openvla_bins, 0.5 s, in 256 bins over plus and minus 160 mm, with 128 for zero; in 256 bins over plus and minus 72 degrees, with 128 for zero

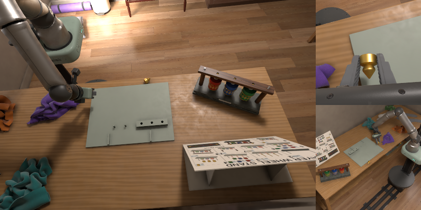R -330 -59 893, 13 -5 99, 99 7 -12, 27. Base. Camera 833, -6 -47 -88

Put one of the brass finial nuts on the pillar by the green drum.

146 126 95 93 126 130 34 128 128 128
